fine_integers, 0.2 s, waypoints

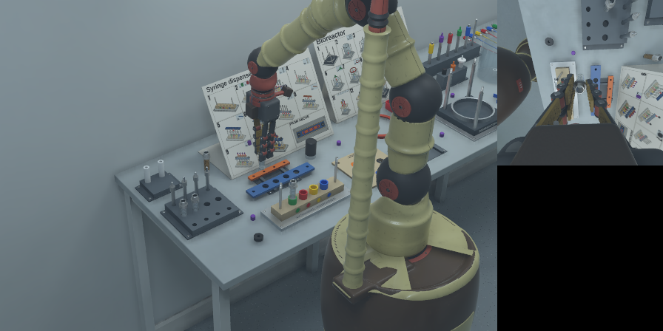R 479 98 212, 0 1 -100, 100 4 0, 22. Base. Camera -969 1108 1460, 67 -45 -59, -56 -83 -1
47942,9810,21232,-21739,-22653,-90,2209,0,0,0

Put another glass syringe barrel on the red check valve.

45137,5074,20899,-21745,-22676,83,27,0,8,-1
